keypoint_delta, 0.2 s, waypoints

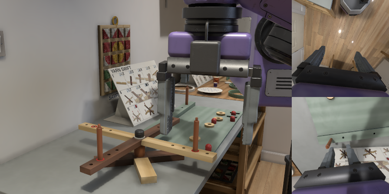R 212 308 1630, 0 100 -1, -41 -1 -91, 38. L 78 136 381, 0 100 0, 95 0 -32, 94. Base. Camera 490, 0 24 97, 100 0 0

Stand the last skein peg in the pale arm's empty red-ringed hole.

R519508546506500498493501504 L500500500 B500500500
